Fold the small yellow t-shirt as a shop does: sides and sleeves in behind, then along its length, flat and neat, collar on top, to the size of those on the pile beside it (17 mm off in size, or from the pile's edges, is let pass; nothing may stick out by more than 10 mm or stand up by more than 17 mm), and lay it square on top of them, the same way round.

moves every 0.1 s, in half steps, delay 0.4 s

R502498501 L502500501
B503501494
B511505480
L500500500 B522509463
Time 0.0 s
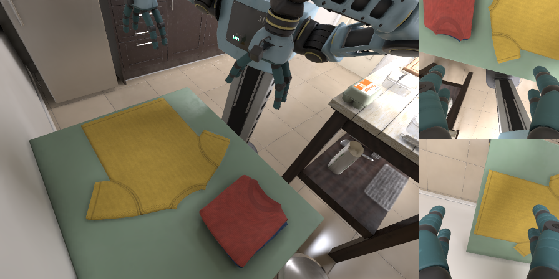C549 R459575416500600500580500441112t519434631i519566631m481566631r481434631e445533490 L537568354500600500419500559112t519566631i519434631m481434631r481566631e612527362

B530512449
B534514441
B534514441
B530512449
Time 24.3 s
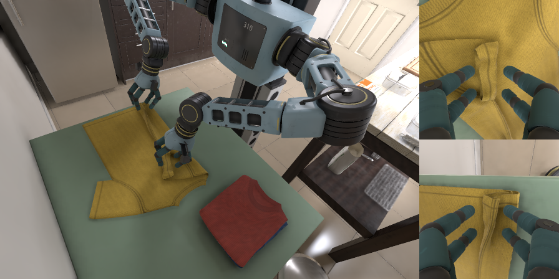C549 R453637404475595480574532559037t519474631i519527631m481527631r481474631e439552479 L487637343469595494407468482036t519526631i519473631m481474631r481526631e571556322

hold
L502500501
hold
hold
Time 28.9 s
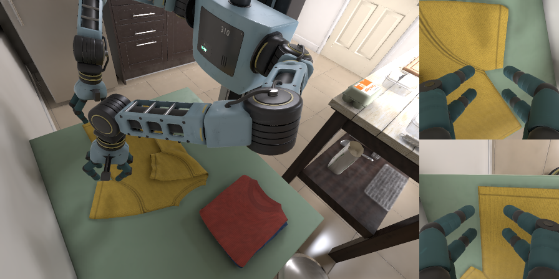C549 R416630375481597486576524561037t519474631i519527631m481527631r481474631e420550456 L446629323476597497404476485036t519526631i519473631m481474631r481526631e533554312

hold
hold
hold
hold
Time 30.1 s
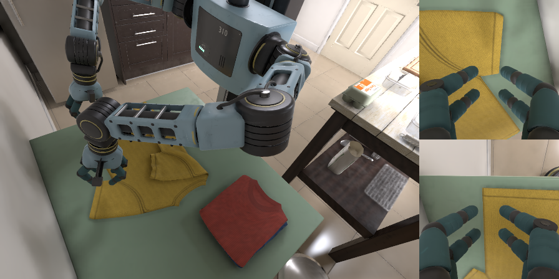C549 R415631375485598489577519562018t519482629i519516629m481516629r481485629e420552454 L445630320481598498403481486019t519519629i519483629m481484628r481517628e529556312

R496516505508500491500 L497516479501500487500
R497516503507500492500 L499516480501500490500
R497516503505500494500 L498516485499500492500r500501500
R497514503504500495500 L499516489501502493500m500499500
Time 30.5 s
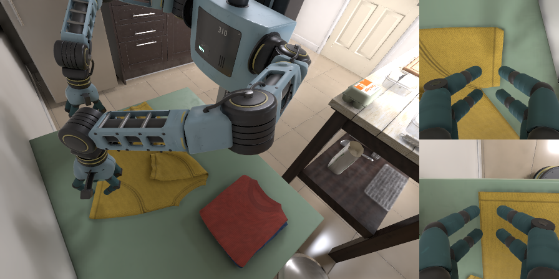C549 R414634376494600495578508562027t519478630i519521631m481521630r481479631e420554452 L444634314492600499401492487026t519522631i519479631m481479631r481521631e524559315

R499516502504500495500 L499516492500500494500
R499516502 L501516496
R500516500503500497500 L503516497500500497500
R502516501 L501516498500500497500
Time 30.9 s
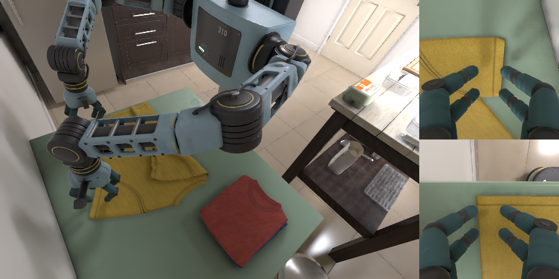C549 R413637377497600498578503562029t519478631i519522631m481522631r481477631e420557450 L444637311497600500401497487028t519522631i519478631m481478631r481523631e520561317

R502516501501500498500 L501516498
R500516503 L502516501
R500514503 L502514501
R502508501
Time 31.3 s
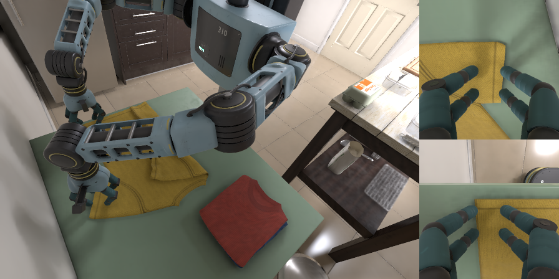C549 R413640376499600500578501563029t519478631i519522631m481522631r481477631e420558449 L444639310499600500401499487028t519522631i519478631m481478631r481523631e518563319

L503504500
hold
R502500501
hold
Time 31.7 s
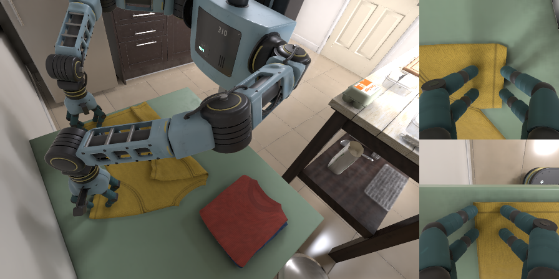C549 R413642377500600500578500563029t519478631i519522631m481522631r481477631e420560448 L444642310499600500401499487028t519522631i519478631m481478631r481523631e517565319

hold
R502500501
R502502501 L503502503
R502504501 L503504503
R502504501 L502506501
R502506501 L502506501
Li500499500
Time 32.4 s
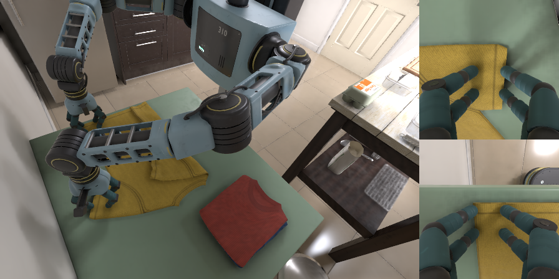C549 R413643377500600500578500563029t519478631i519522631m481522631r481477631e420560448 L444642310499600500401499487028t519522631i519478631m481478631r481523631e517565319

Rm500501501
hold
Rm500502501 Lm500499500
R502504501i500501501 Li500498500
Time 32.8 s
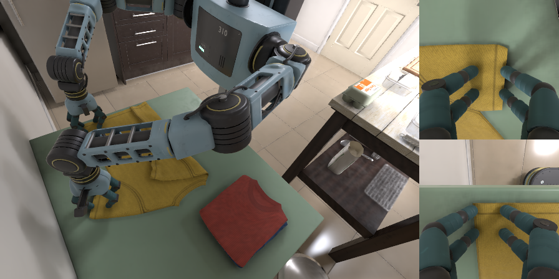C549 R413643377500600500578500563028t519478631i519522631m481522630r481477631e420560448 L444643310499600500401499487028t519522631i519478631m481478631r481523631e517565319

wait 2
Ri500502501m500503501
Li500498501
R503504503t500504500i500496500m500496500r500505500 L504504501t500496500i500503501m500504500r500495500
R506504505 L509504502
R510504506t500504500i500495500m500496500 L511504502t500495500i500504500r500495500
R510504506t500504500i500496500m500496500r500505500 L514504502t500495500i500505500m500504500r500495500
R509504508t500504500i500496500m500496500 L513504501i500504500m500504500r500495500
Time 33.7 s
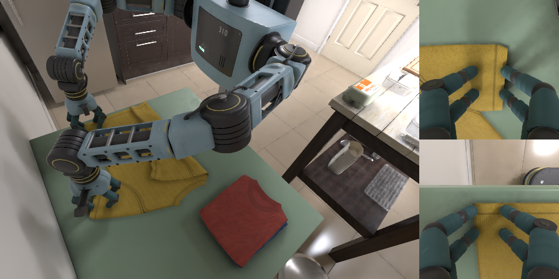C549 R413643377500600500578500563027t519478631i519521631m481521631r481478631e420560448 L444643310499600500401499487027t519522631i519478631m481478631r481522631e517565319

R509504508t500504500i500496500r500505500 L511504502t500496500i500504500r500495500
R508504507t500504500i500497501m500497501r500505500 L511504502t500496500i500503501m500503501r500495500
R508504507t500504500i500497501m500498501r500505500 Lt500496500i500503501m500503501r500495500
Rt500504500i500498501m500498501r500505500 L507504501t500496500i500503501m500503501r500496500
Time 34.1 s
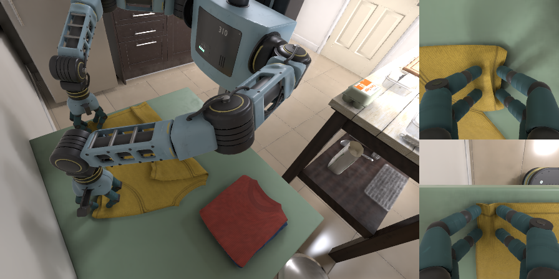C549 R415643378500600500578500563016t519484631i519515630m481515630r481484631e420560449 L445643310499600500401499487015t519516631i519484630m481484630r481516631e519565318

Rt500504500i500497501m500497501r500505500 Lt500496500i500504500m500503500r500495500
R502506501t500504500i500497501r500505500 Lt500496500i500504500m500504500r500495500
Rt500505500i500497501m500497501r500505500 L502506501t500496500i500504500r500495500
R500506500t500505500i500496501m500496501r500506500 Lt500495500i500504500m500504500r500495500
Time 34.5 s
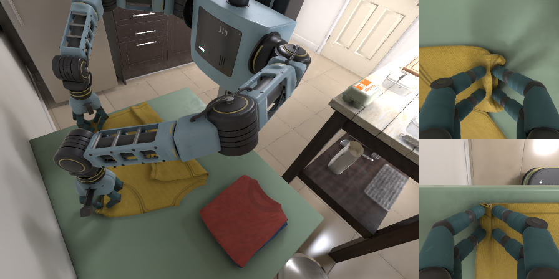C549 R416643379500600500578500563006t519488631i519510630m481510630r481489631e420560450 L447643311499600500401499487005t519511631i519489631m481489631r481511631e520564317

R500506500t500506500i500500501m500495500r500507499 Lt500495500i500505500m500505500r500494500
Rt500507500i500500499m500499500r500508499 L502506501t500496500i500501500
Rt500508497i500490496m500490496r500512495 Lt500497499i500503499m500503499r500496498
Rt500517490i500474486m500475486r500527484 Lt500487493i500518491m500518491r500481490
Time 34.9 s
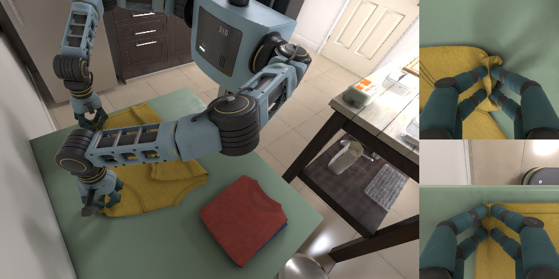C549 R416643379500600500578500563002t519491632i519509631m481509631r481491632e420560450 L447643311499600500401499487000t519508631i519491631m481490631r481508632e520564317

Rt500525483i500461474m500463474r500538472 Lt500478487i500531481m500531481r500468479
Rt500527482i500460471m500460471r500541468 Lt500472482i500539471m500538472r500461470
hold
Li500538472
hold
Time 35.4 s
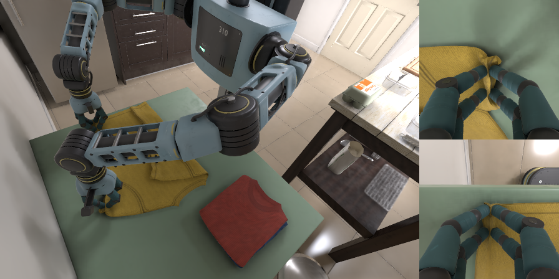C549 R416643379500600500578500563000t519493632i519508631m481509632r481493633e420560450 L447643311499600500401499487000t519506632i519492631m481491632r481507632e520564317

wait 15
R500504500 L502498501500498500500
R502500501499502504500 L502488501500494500500
R502498501498502506500 L503480503500490503500
R503494503495500506500 L505472504499488507500
R505490504493500508500 L509466505498486509500
R506488505493500508500 L509464508498486509500
R506488505495500509500 L513464509499484507500
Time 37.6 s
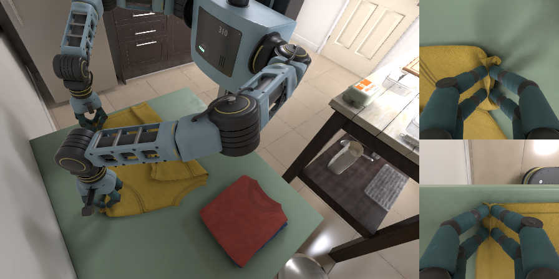C549 R416642379498600499578502562000t519493632i519508631m481509632r481493633e419559451 L447641311499600500401499483000t519506632i519492631m481491632r481507632e521563317

R506486505493500508500 L515464510499484507500
R509486505493500508500 L518464513498484509500
R508486507493500508500 L521462516498482509500
R512486508492500509500 L525464520498482509500
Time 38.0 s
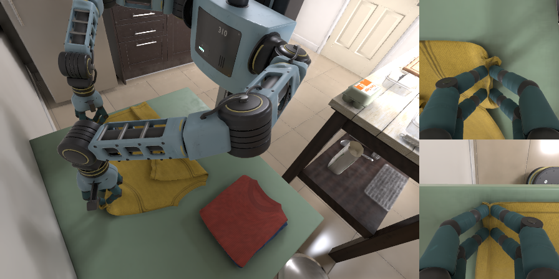C549 R416641379494600495578508562000t519493632i519509631m481509632r481493633e419558453 L449635312494600498403493475000t519506631i519492631m481491632r481507632e525559314

R511486509494500510500 L527464521498482509500
R512486511494500510500 L530466524496482510500
R512488511492500509500 L534466525495480509500
R515488510492500509500 L537468527495480509500
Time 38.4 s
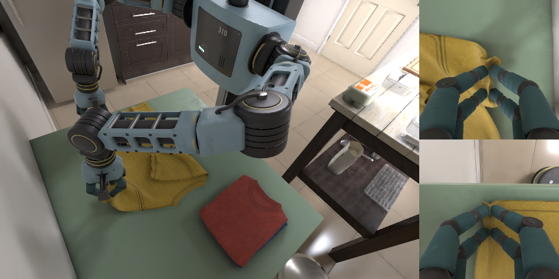C549 R417639380490599492578513562000t519494632i519509631m481509632r481493633e419556456 L451630314489599496407488466000t519506631i519492631m481491632r481507632e531555311

R514488512492500509500 L540472530495480509500
R515490513494500510500 L540476533495480509500
R515490513492500512500 L542478534495478509500
R515492513492500512500 L545482534495478509500e532480497
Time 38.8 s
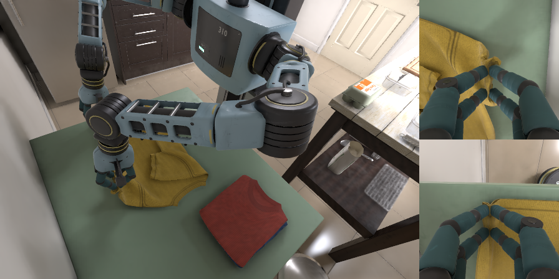C549 R419636381484598487577521561000t519494632i519509631m481509632r481493633e419554459 L456624318484598491412482456000t519506631i519492631m481491632r481507632e539551309

R516492512491500511500 L543486533495480509500
R513496509 L531492525496486507500
hold
L506498505500498500500
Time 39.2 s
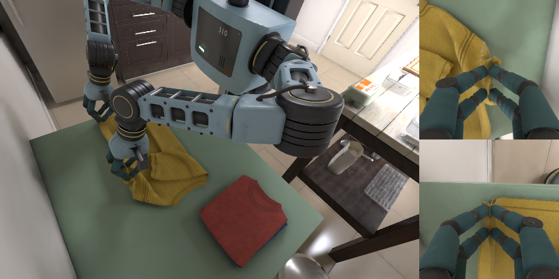C549 R421634383477596482575529560000t519494632i519509632m481509632r481493633e419553462 L464620324479597485420474445000t519506631i519492631m481491631r481507632e545548308

hold
hold
hold
R508494509498500506500 L518496513497492503500
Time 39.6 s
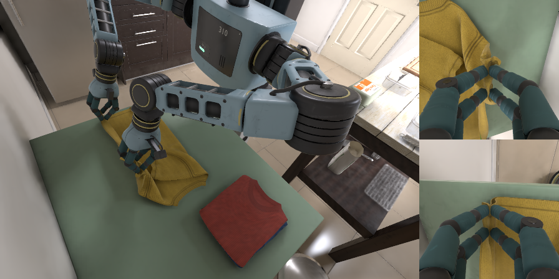C549 R423634384475595480574532559000t519494632i519509631m481509632r481493633e419552463 L467619326478596483424472442000t519506631i519492631m481491631r481507632e548546308

R512490513495500509500 L534494525495486506500
R518490516491500511500 L545496534492480509500
R517494515491500511500e501494511 L545500537492478509500
R517500515491500511500 L543508535492478509500
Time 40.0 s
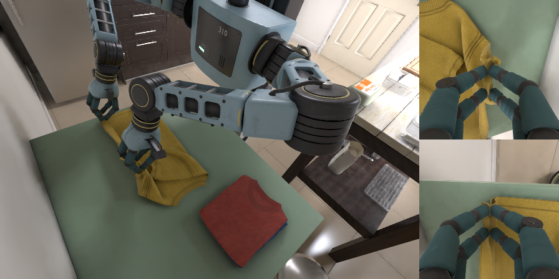C549 R423634384474595480574533559000t519494632i519509631m481509632r481493633e419552464 L468619326478596482424472441000t519506631i519492631m481491631r481507632e548546308

R515504513494500510500 L540514533493478508500
R515504510494500510500 L537520530493480508500
R513506509492500509500 L536522529492480506500
R512506511491500511500 L533524526492480506500e479502503
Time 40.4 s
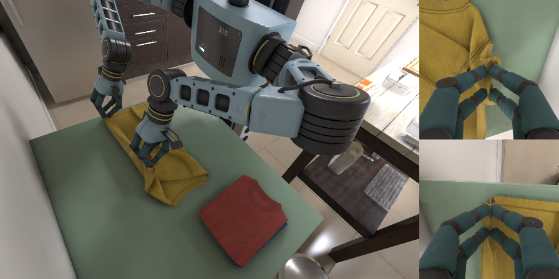C549 R425633387468591475571541557000t519494632i519509631m481509632r481493633e419552466 L476619333475593474435464433000t519506631i519492631m481491631r481507632e551545307

R512508511492500509500 L530526526492482506500e472502505
R511508509492500509500 L526528522492482506500
R509508508492498509500 L523530520492482506500
R508510507494500510500 L521530516492482503500
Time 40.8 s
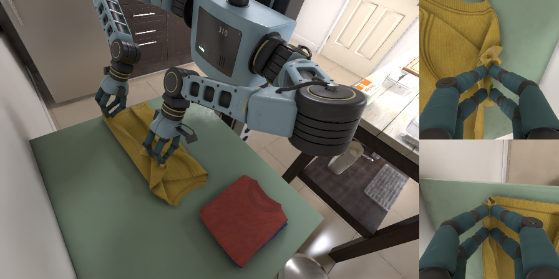C549 R427634388462588471569548555000t519494632i519509631m481509632r481493633e418553467 L481623337475591467445458428000t519506631i519492631m481491631r481507632e549546308

R508510507495500509500 L518530516492484503500
R507510504493500508500 L515532513492484503500
R507510504493500508500 L512532511493484505500
R506510505493500508500 L509530508493486505500
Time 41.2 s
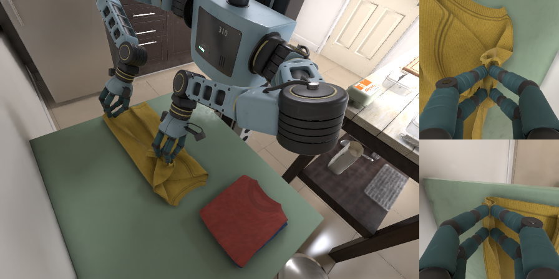C549 R429636389458584467566554553000t519494632i519508631m481509632r481493633e418555467 L485628340476588460454453425000t519506631i519492631m481491631r481507632e543548308

R505510504493500508500 L506528508493486505500
R503508503495500506500 L506526505493488505500
R503508503495500506500 L505526504495488503500
hold
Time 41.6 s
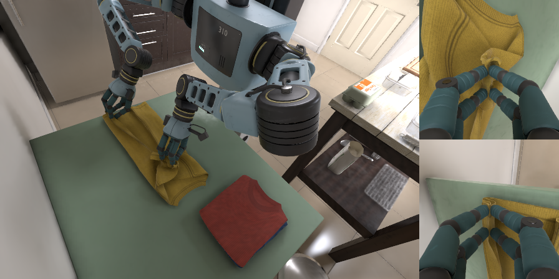C549 R429637390455582464564558551000t519494632i519508631m481509632r481493633e418557467 L487633342478586454461449423000t519506631i519492631m481491631r481507632e537552310

L502508501
L502502501
hold
hold
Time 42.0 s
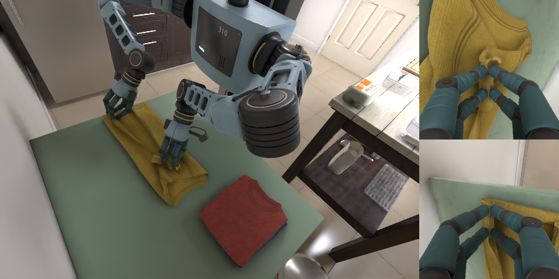C549 R429639390452579462562562549000t519493632i519508631m481509632r481493633e418559466 L487637342479584450468446422000t519506631i519492631m481491631r481507632e532555311

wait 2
R503500503 L503500503500496500500
R505500504 L505500504501490498500
R506502505 L506500508501488498500
R507502504 L506500508503486500500e490502505
R507502504e498496496 L505498510503486500500e490502505
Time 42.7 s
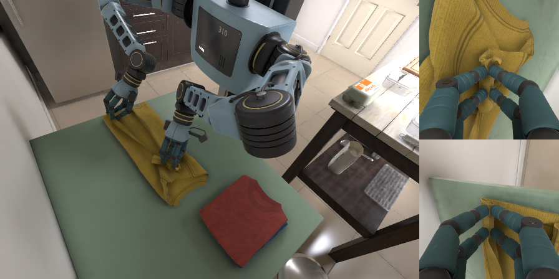C549 R430639390452579462561562549000t519493632i519508631m481509632r481493633e418559466 L487637342480584450469446422000t519506631i519492631m481491631r481507632e531555311

R507500504 L505498507503486500500e492498503
R508500507 L505498507503488500500e493504505
R508500507 L506500508503488500500e495506503
R506500505 L506500508504486498500e496508502
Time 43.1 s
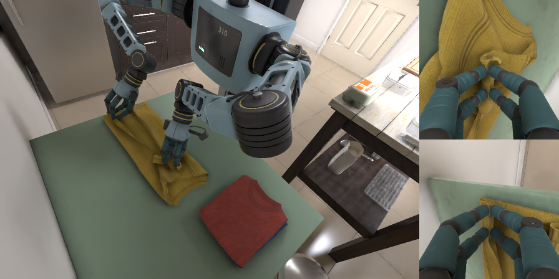C549 R430639391452579462562562549000t519493632i519508631m481509632r481493633e418559466 L488637344485585450475447419000t519506631i519492631m481491631r481507632e530556312

R506500505 L506500508504488498500e496506502
L503500505503490500500e496504502
hold
hold
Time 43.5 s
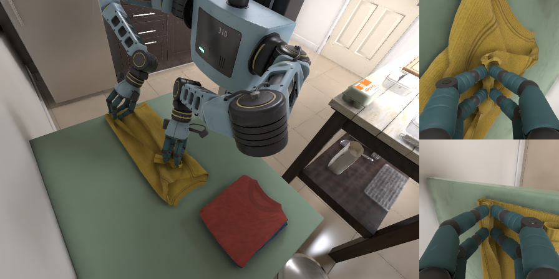C549 R431639392452579461561562549000t519493632i519508631m481509632r481493633e418559466 L489638345489586450481449416000t519506631i519492631m481491631r481507632e529557312

hold
hold
hold
hold
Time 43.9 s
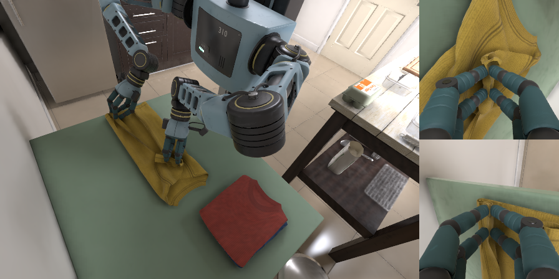C549 R432640392452579462561562549000t519493632i519508631m481509632r481493633e418559466 L489638345491587451483450415000t519506631i519492631m481491631r481507632e528557312

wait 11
Ri500462473
R503496500t500522486i500466477m500466476r500535474 L502496501t499478486i500533477m500533477r500466475
R503494500t500505494i500486491m500486490r500514489 Lt499495495i500513491m500513491r500487490
R504490501t500486499i500510499m500510499r500489498 L503494503t500514499i500490499m500490499r500511498
R503490503t500481500i500518500m500518500r500482499 L503492503500502500500t500518500i500482500m500483500r500519499
R505490504t500480501i500522501m500521501r500479500 L505490504t500521501i500478501m500480501r500522500
R505490504501500498500t500490501i500514501m500513501r500487500 L503488505t500511501i500486501m500487501r500514501
R506488505504500495500t500498500i500505500m500505500r500495500 L505486507503502500500t500503500i500495500m500495500r500505500
R509484505508500491500 L505484510508502499500
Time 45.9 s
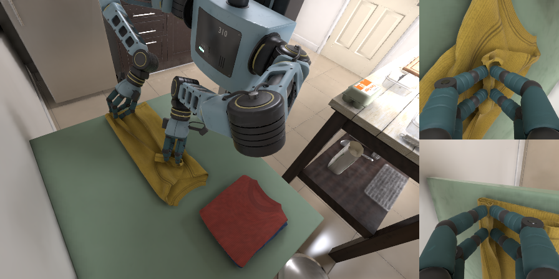C549 R432639392452579462561562549007t519487630i519510630m481511630r481489630e418559466 L489637345490587451483450415006t519512630i519490630m481489630r481510630e528557312

R512482508513500485500m500499500 L506480511517502496500
R513480509517500480500 L505476512522504496500
R513480509518500476500e505468507 L505476512527504494500
R510482506520500475500e505468504 L505480510527504494500
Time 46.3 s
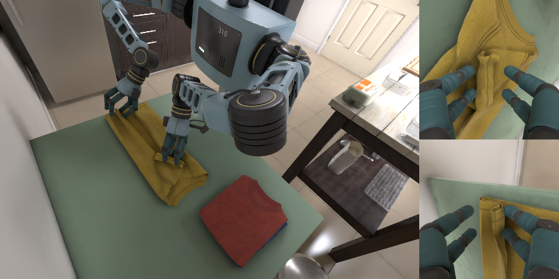C549 R433637393453580463562560550038t519473631i519527631m481527631r481473631e418557467 L490635346490587452482451415037t519527631i519473631m481473631r481527631e530556312

R506484505520500475500e503476505 L505486504527504494500
R504488501520500475500 L502490501527504494500
R501490498520500475500 L500492497527504494500
R501492496520500475500 L500492497527504494500
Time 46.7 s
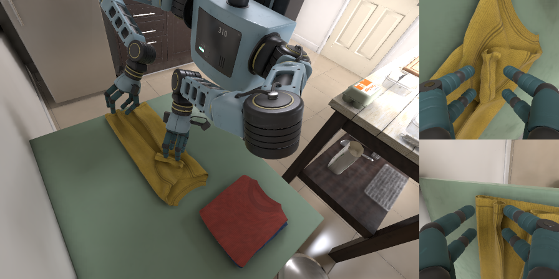C549 R435634394464589472570545556037t519474631i519527631m481526631r481474631e419552469 L490631349492594466479465409036t519526631i519473631m481473631r481527631e536554309

R500492497520500475500 L500492494528502493500
R501492496521500473500 L500494494528502493500
R500494494521500473500 L498496493528502493500
R499494492521500473500 L498496493528502493500
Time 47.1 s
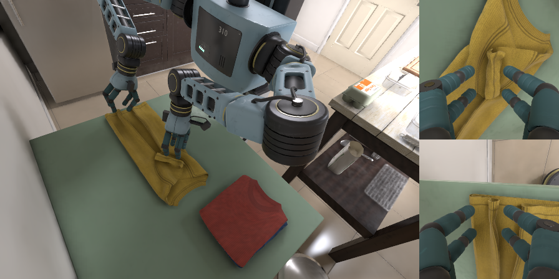C549 R435632395477596482575530560037t519474631i519527631m481526631r481474631e419550469 L490630349495598479476478405036t519526631i519473631m481473631r481527631e544555307

R498496490521500473500 L498496490529502494500
R496496489522500472500 L496498489531502492500
R495498488522500472500 L495500485531502492500
R493498486522500472500 L493502483531502492500
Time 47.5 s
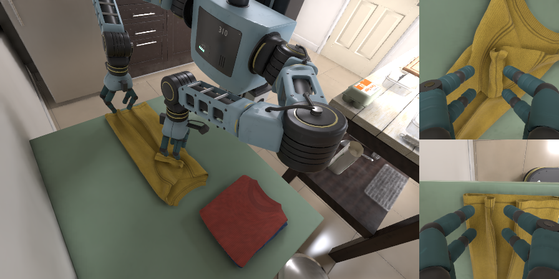C549 R435631394494600496578507562037t519474631i519527631m481526631r481474631e419551465 L490629348500600498474498404036t519526631i519473631m481473631r481527631e550556306

R492502485524500470500 L492502482532502491500
R490504484522500472500 L492502482529502491500
R495504488516500479500 L496502486521502494500
L498500493
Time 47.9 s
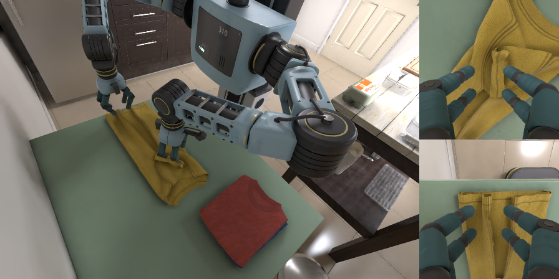C549 R435631392511599509577486562037t519474631i519527631m481526631r481474631e419553459 L489629346504599516473517405036t519526631i519473631m481473631r481527631e554559305

R500498500503500497500
L500498503500500500500
hold
hold
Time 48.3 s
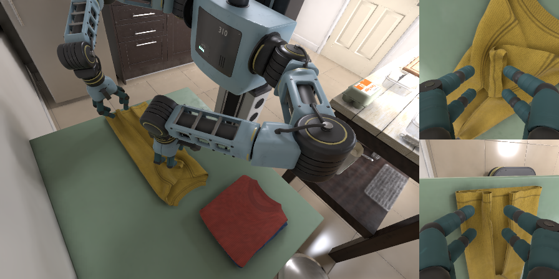C549 R434631389524595519574469560037t519474631i519527631m481526631r481474631e419556452 L488629344508595529473530409036t519526631i519473631m481473631r481527631e555561305

R502500501 L502500501
R503502503 L502502501
R502508510501500498500 L496510502501500498500
R501516517 L487518502504500498500
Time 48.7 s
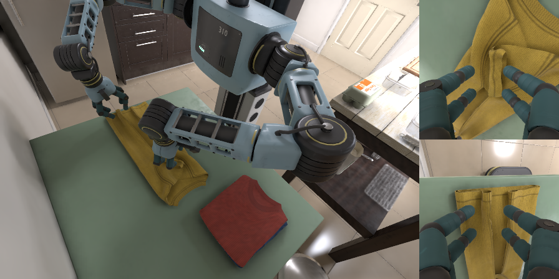C549 R434631390524595520574468559037t519474631i519527631m481526631r481474631e419556452 L488629344508595530473531409036t519526631i519473631m481473631r481527631e555561305

R500522518503500497500 L485524502505500497500
R501522514 L486524504
R502520510 L492522503
R505518507 L497520503
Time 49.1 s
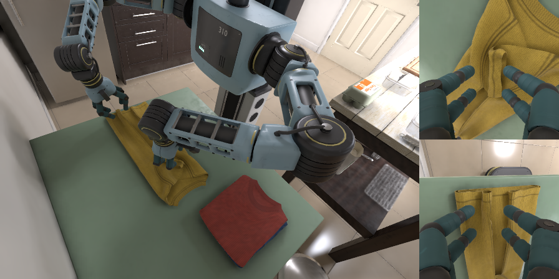C549 R434632390525595520574468559037t519474631i519527631m481526631r481474631e419557452 L488630344509595530473532409036t519526631i519473631m481473631r481527631e554562305

R505518507 L502518501
R505516504 L502516501
R503512503 L502512501
R503508503 L503508503
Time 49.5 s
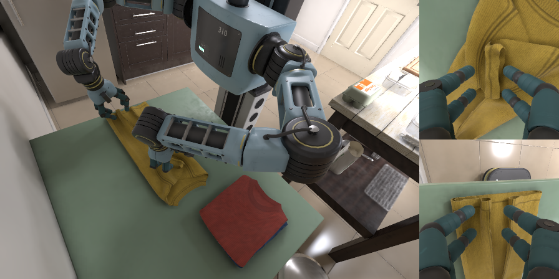C549 R434636392526594521574467559037t519474631i519527631m481526631r481474631e419559453 L485635344510594532473534410036t519526631i519473631m481473631r481527631e551564305

R505504504 L503504505
R506502505
R508500507 L503500508
R509498508 L505498512e494492500
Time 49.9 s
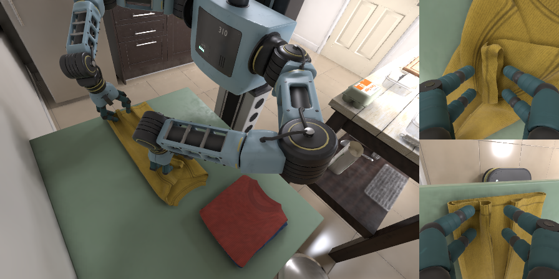C549 R434639393526594521574466559037t519474631i519527631m481526631r481474631e419560453 L485637344510594532473534410036t519526631i519473631m481473631r481527631e550565305

R511498509 L507498517
R511498509 L505498518
R512498511 L506498521
R514498512e500492503 L507498522
